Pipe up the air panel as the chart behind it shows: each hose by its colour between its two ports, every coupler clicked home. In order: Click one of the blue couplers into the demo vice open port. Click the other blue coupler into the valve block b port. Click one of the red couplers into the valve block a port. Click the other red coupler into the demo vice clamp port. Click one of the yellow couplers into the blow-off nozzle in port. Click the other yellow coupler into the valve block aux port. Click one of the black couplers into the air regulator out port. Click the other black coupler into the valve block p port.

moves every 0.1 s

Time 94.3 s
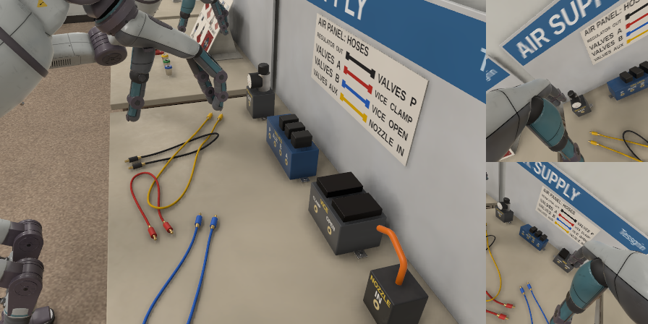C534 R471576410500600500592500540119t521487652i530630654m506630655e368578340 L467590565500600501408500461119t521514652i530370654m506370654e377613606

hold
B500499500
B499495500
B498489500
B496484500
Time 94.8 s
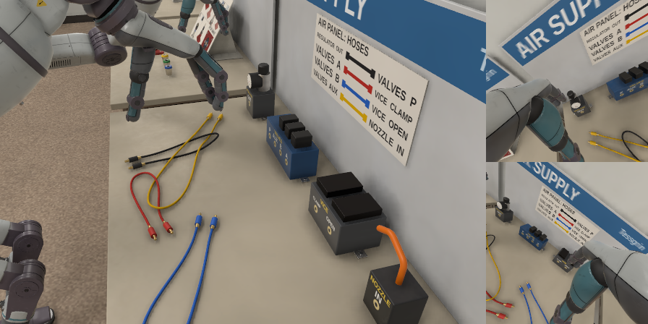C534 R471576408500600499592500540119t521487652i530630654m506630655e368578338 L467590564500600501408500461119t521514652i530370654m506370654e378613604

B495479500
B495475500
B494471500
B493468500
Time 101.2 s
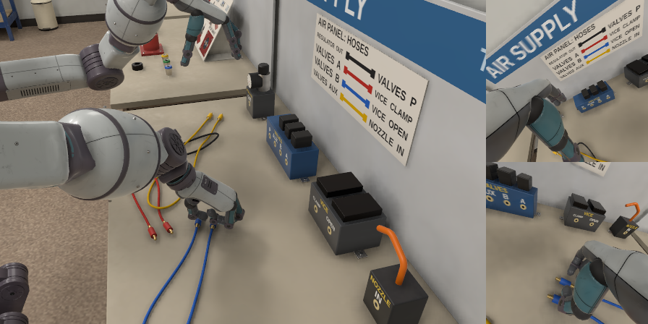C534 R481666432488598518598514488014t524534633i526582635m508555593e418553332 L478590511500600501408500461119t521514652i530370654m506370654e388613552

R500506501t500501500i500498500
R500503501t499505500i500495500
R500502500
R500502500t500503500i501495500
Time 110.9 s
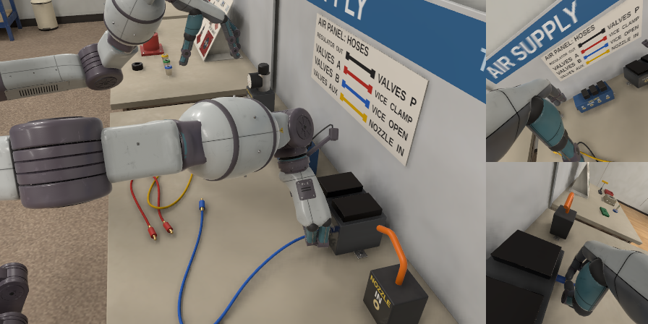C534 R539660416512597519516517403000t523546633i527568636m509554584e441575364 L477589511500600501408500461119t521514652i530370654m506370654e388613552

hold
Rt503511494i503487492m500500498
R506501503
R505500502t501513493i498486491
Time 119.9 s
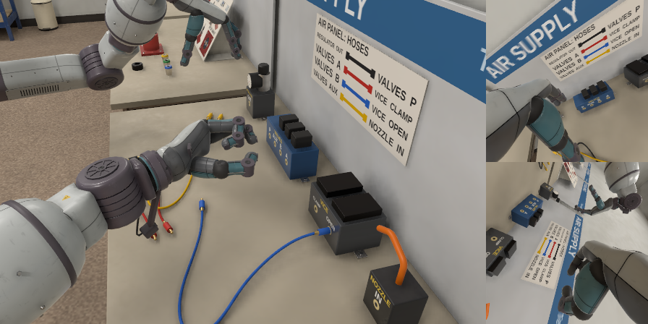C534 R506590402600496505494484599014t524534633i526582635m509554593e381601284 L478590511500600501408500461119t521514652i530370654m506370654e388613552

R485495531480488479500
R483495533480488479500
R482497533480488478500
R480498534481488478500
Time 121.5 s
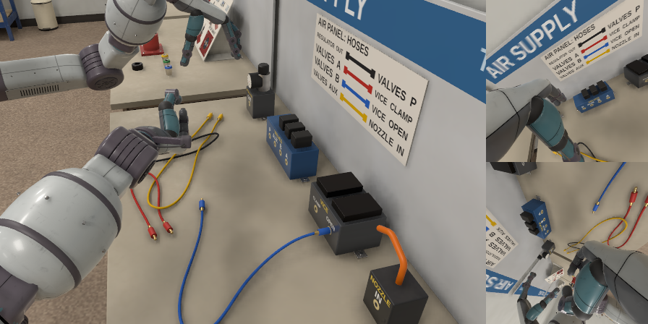C534 R462599457507462592512592537014t524534633i526582635m509554593e402609297 L478590511500600501408500461119t521514652i530370654m506370654e388613552

R482518515483489477500e511493508
R484518513484489478500e512492510
R487520511484489479500e512491510
R489519509484489479500e511491509
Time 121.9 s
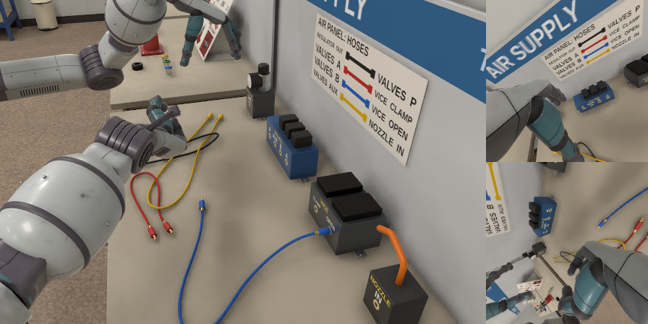C534 R454608463481488597539590519014t524534633i526582635m509554593e407606301 L478590511500600501408500461119t521514652i530370654m506370654e388613552

R491519506483489480500e511491509
R493519503484490480500e509490508
R495517501484490481500e509488509
R496516499484490482500e508486508
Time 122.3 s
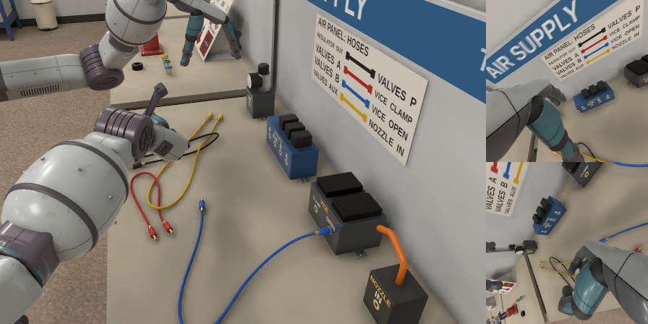C534 R450618464467518592563577507014t524534633i526582635m509554593e410601305 L478590511500600501408500461119t521514652i530370654m506370654e388613552

R498516498485491482500e507488507
R501515497485491482500e508489507
R502514495485491484500e506488508
R503512494485492485500e505486506
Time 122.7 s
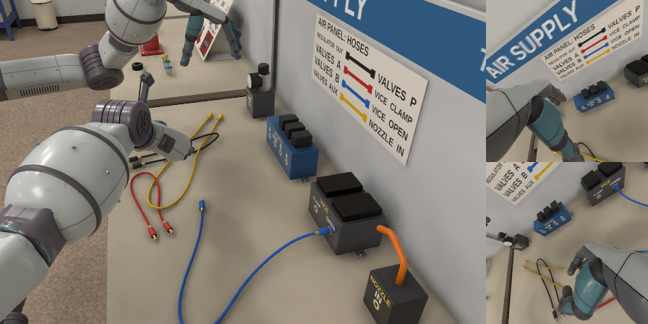C534 R450626462463547580581559503014t524534633i526582635m509554593e413596308 L478590511500600501408500461119t521514652i530370654m506370654e388613552

R504510493486493485500e505488507
R506509492486493485500e504487506
R507508491486493486500e504488506
R507506491487494488500e503487505
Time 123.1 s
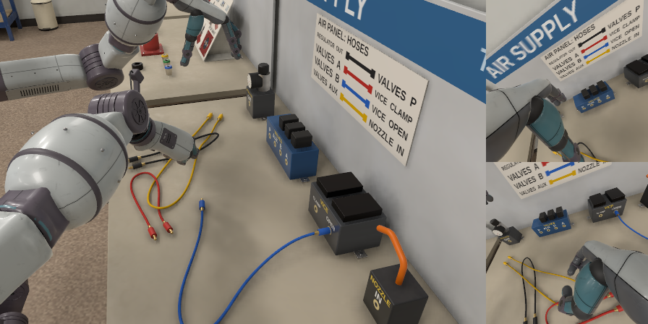C534 R453631458467568566591542502014t524534633i526582635m509554593e415591310 L478590511500600501408500461119t521514652i530370654m506370654e388613552

R507505490488495489500e502487505
R508503490488495489500e502489504
R508502490488495489500e503492505
R508502490489496490500e502489506
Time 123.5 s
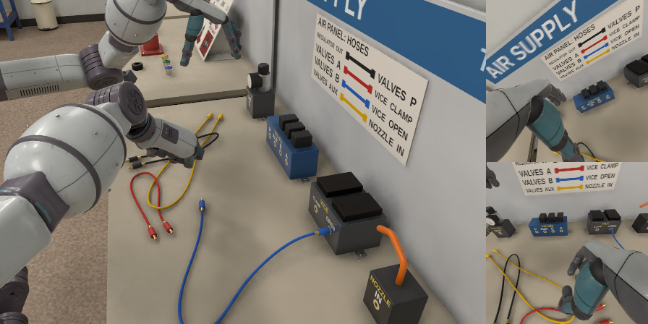C534 R456633453476583550597526504014t524534633i526582635m509554593e416586312 L478590511500600501408500461119t521514652i530370654m506370654e388613552

R508501490490496491500e500489503
R508500490490496492500e501491504
R508499491490497493500e502493503
R507499492491498493500e502493504
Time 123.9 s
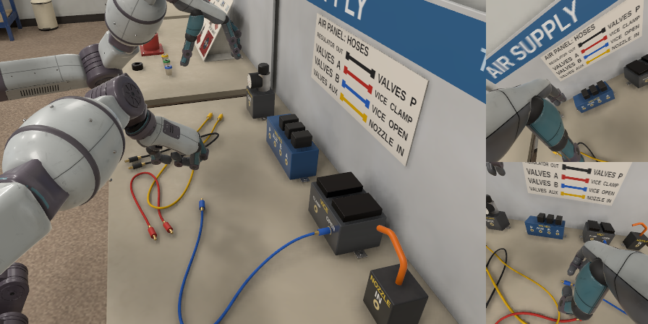C534 R460634448485592536599514507014t524534633i526582635m509554593e416582314 L478590511500600501408500461119t521514652i530370654m506370654e388613552

R506499493493498493500e500492503
R506498493493498494500e500492502
R505497493494498495500e500493503
R504499494495498496500e499494501
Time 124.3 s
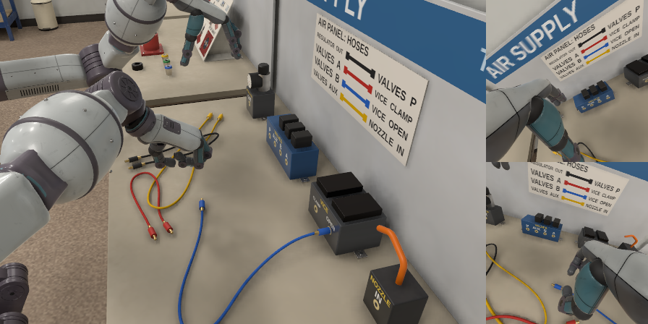C534 R464633444493597524599504510014t524534633i526582635m509554593e416579314 L478590511500600501408500461119t521514652i530370654m506370654e388613552

R504499495495499497500
R504498496496499497500
R502499497497499498500
R501500498498500499500
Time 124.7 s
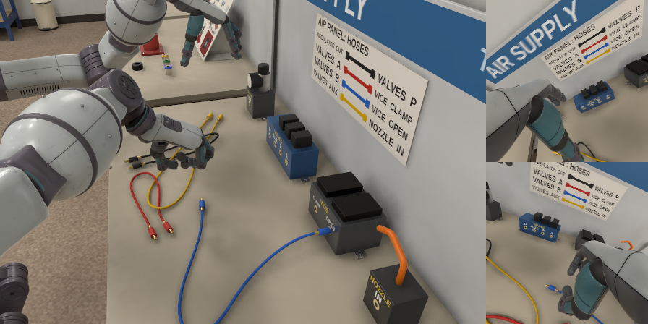C534 R465633442497598518599501511014t524534633i526582635m509554593e416578315 L478590511500600501408500461119t521514652i530370654m506370654e388613552

R501500499499500499500
hold
hold
R502507500e502505501
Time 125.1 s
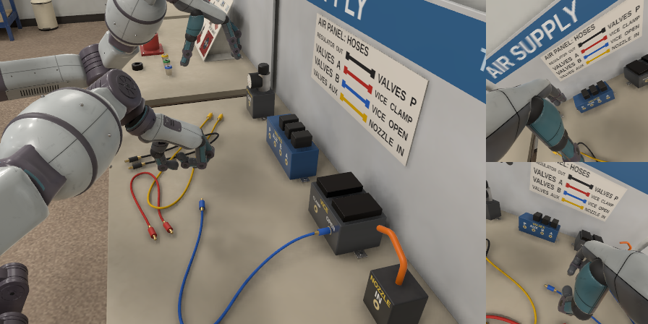C534 R466633442498598517599500511014t524534633i526582635m509554593e416578315 L478590511500600501408500461119t521514652i530370654m506370654e388613552

R505515501e505514501
R508527502
R511536502
R512540502
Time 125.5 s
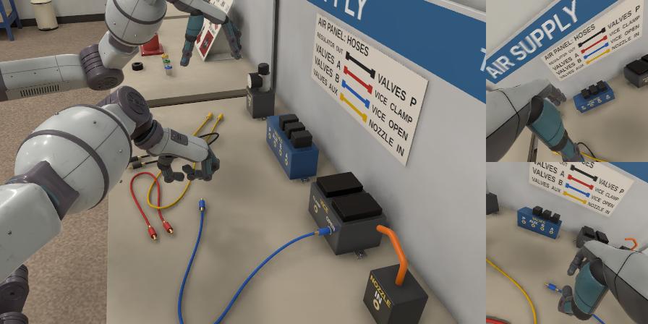C534 R468641442498598517599500511014t524534633i526582635m509554593e419584316 L478590511500600501408500461119t521514652i530370654m506370654e388613552

R511539503
R508530502e505507504
R505519501
R502509501
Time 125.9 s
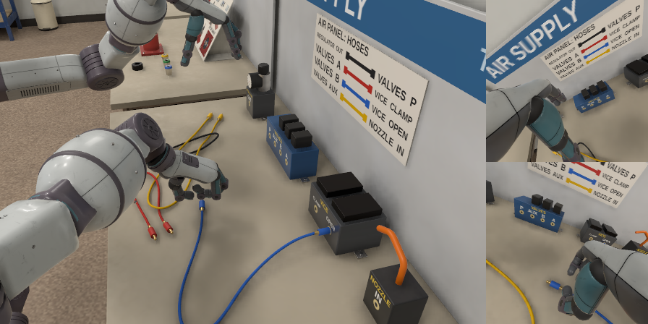C534 R473657443498598517599500511014t524534633i526582635m509554593e421588318 L478590511500600501408500461119t521514652i530370654m506370654e388613552

R501503500
hold
R500500500
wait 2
R500504503
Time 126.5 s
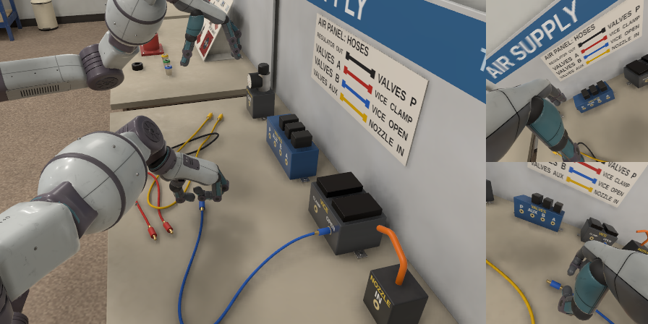C534 R473658443498598517599500511014t524534633i526582635m509554593e421588318 L478590511500600501408500461119t521514652i530370654m506370654e388613552

R500510506
R499515508
R499517508
R500515506499500499500
